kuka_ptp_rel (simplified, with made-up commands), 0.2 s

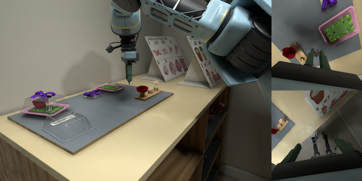R joints 158 14 -86 93 -54 100 -96, 401 -9 298, 0 0 -100, 0 -100 0, 110. L joints -17 136 35 89 -58 69 -76, 559 362 83, 0 -2 -100, 98 -20 0, 18. Torso joints 327. Base. Camera -196 683 259, 87 -41 -28, -43 -90 -1

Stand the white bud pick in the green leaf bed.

L: PTP_REL {A1 -3.91, A2 1.21, A3 0.85, A4 -9.34, A5 1.98, A6 1.80, A7 8.84}
L: GRIP(17.3)
